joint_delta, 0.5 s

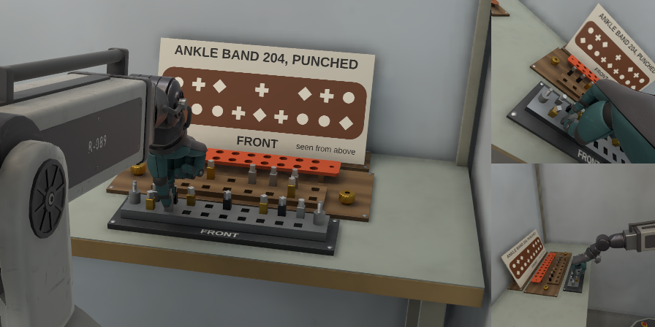R joints -20 78 27 0 -39 0, 620 225 45, 3 1 -100, 94 34 3, 0, tips 16 41 122, 16 63 122, 7 32 71, -8 29 64, -17 31 56. Torso joints 696. Base. Camera -280 -465 604, 78 48 -41, 53 -84 3

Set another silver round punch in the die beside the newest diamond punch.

R500490503500510499500t502511496i501489497m500500500r500500499l501500501
